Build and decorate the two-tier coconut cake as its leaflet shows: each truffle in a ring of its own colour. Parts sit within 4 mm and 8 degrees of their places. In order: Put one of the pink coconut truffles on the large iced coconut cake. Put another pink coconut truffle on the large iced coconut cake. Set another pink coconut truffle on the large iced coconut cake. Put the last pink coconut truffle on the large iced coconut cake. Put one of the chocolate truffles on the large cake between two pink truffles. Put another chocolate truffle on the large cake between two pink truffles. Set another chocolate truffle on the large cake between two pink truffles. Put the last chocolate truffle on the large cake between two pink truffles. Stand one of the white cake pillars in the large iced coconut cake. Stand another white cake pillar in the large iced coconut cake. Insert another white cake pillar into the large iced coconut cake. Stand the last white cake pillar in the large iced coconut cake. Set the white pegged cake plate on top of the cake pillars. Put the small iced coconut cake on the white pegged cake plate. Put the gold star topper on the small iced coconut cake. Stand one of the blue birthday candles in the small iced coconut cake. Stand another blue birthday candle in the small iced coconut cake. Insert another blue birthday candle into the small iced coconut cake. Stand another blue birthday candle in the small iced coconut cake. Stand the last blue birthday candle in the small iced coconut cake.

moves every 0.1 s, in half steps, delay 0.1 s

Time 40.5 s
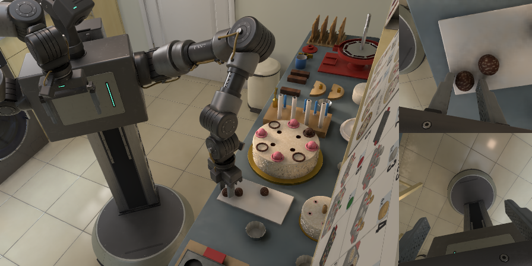C542 R400639438500600500402500479110e332561444 L498721429500600500560500420033e523608466

hold
hold
L500500500500500500497
hold
hold
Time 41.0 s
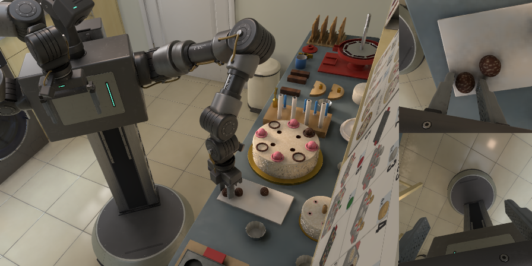C542 R400639438500600500402500479110e332561444 L498722429500600500560500420032e523609465

L500500502500500500497
hold
L500498500500500500497
hold
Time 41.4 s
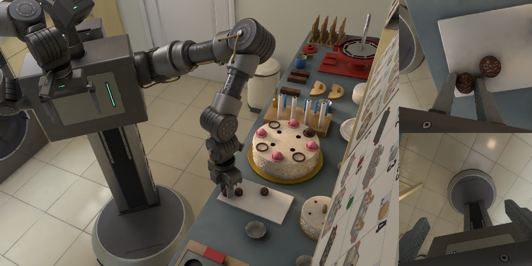C542 R400639438500600500402500479110e332561444 L498722429500600500560500420027e523609465

hold
L500492500
L500478500
L505456509
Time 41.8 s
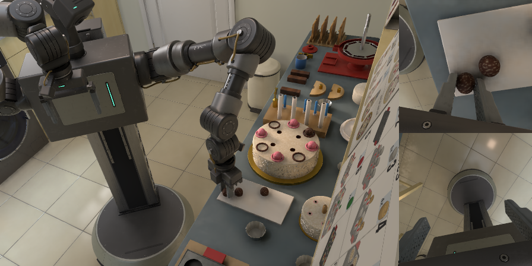C542 R400639438500600500402500479110e332561444 L498722429500600500560500420026e523609466

L515432522
L534422544
L555430567
L570450586
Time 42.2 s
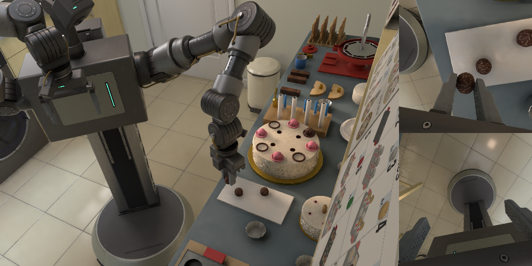C542 R400639438500600500402500479110e332561444 L502709434500600499560499420026e525602475

L577464595
L577470595
L577470595e536536637
L575470594e526540633
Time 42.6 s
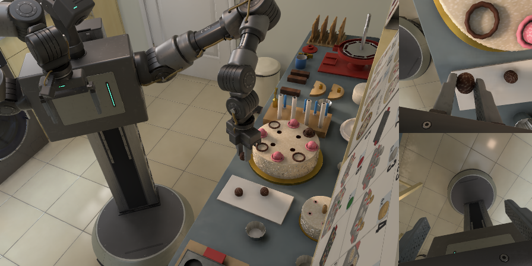C542 R400639438500600500402500479110e332561444 L516702451499600499560500420026e533602500

L574472596e504516622
L576472597e478478606
L578470597e466464600
L578474597e466472592
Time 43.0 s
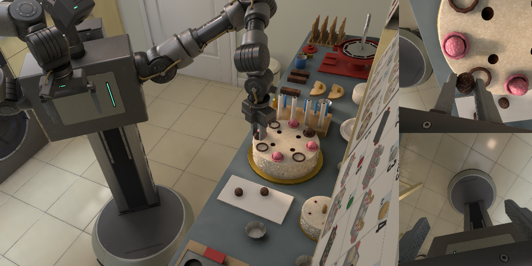C542 R400639438500600500402500479110e332561444 L530697469499600499559500420026e535606524

L576488597e470484580
L568512583
L549540560
L527552533
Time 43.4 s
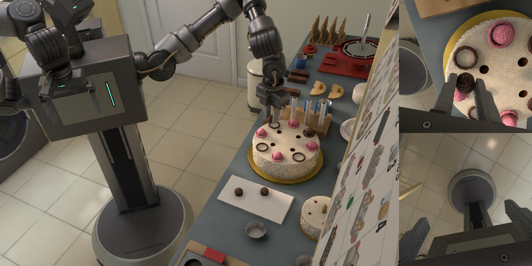C542 R400638439500600500402500479110e332561444 L544696486499600499560500420026e530602540

L512546514
L504526503
hold
hold
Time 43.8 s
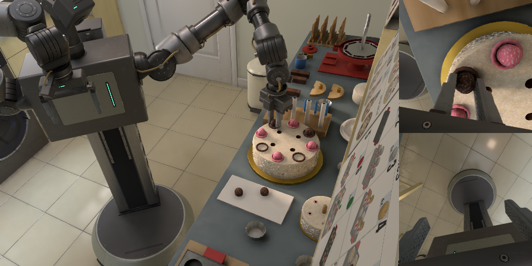C542 R400639438500600500402500479110e332561444 L546704488500600500560500420026e531606542

hold
hold
L500500500500500500507
hold
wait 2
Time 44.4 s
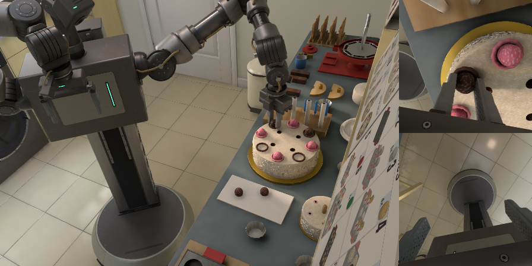C542 R400639438500600500402500479110e332561444 L546704488500600500560500420031e531607542

L500496500
L500484500
L498466498
L492448487
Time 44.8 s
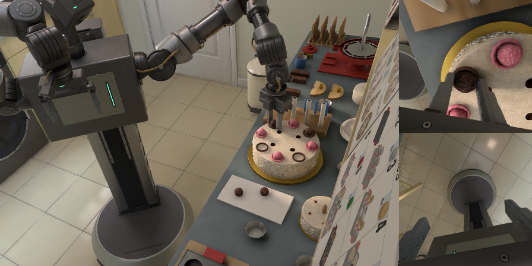C542 R400639438500600500402500479110e332561444 L546703488500600500560500420033e531606542

L478440470
L461464437
L445496411
L433524393
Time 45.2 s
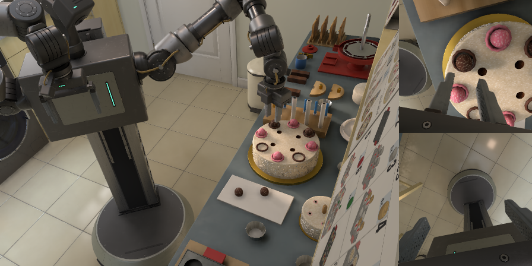C542 R400638439500600500402500479110e332561444 L543693483500600500560499420033e529602540

L434528391e527512391
L432530390
L431526392
L429528392
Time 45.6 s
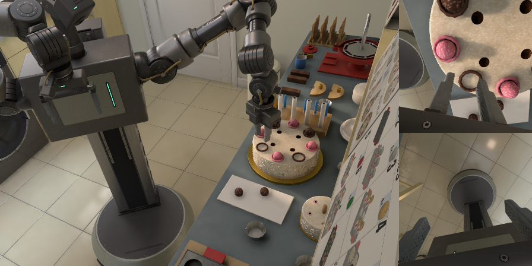C542 R400639438500600500402500479110e332561444 L531698463500600500560500420033e535604519

L430528390
L433532393
L437536397
L445544411
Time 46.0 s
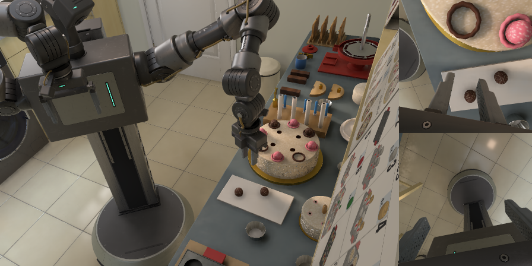C542 R400639438500600500402500479110e332561444 L517704443500600501560500420033e531601494

L456548433
L474544460
L491534480
L499518494
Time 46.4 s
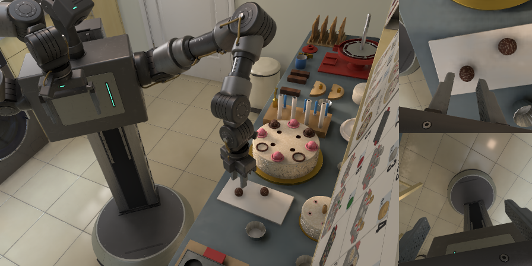C542 R400639438500600500402500479110e332561444 L508712430500600500560500420033e525603475

L500506498
hold
hold
hold
